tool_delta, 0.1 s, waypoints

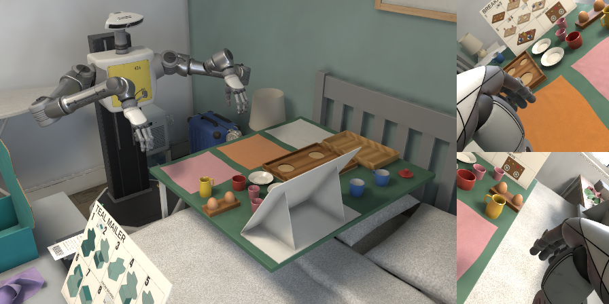R -350 802 1606, 0 100 0, 56 0 -83, 88, tips 10 -1 134, 25 102 136, 6 104 135, -11 104 131. L 17 781 1920, 0 100 0, -56 0 83, 88, tips 10 1 134, 25 -103 136, 6 -104 135, -11 -104 131. Base. Camera 978, -1 47 88, 100 1 0

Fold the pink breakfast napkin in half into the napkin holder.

R530517523500500500464t503518500i500481499m500479500r500479500 L542471527500500500462t504480500i500520500m500522500r500521500
